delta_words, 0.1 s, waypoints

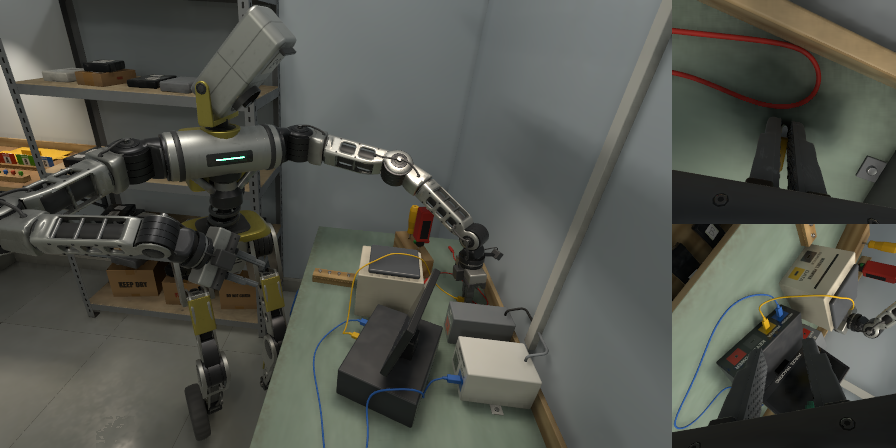R -146 458 625, 68 61 40, 25 -71 66, 33. L 425 681 848, 13 99 -2, 5 -3 -100, 8. Base. Camera 697, 3 47 88, 100 -5 0

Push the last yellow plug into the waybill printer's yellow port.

R down 1 L left 10 up 50 tipaway 0 close 8 B500500500
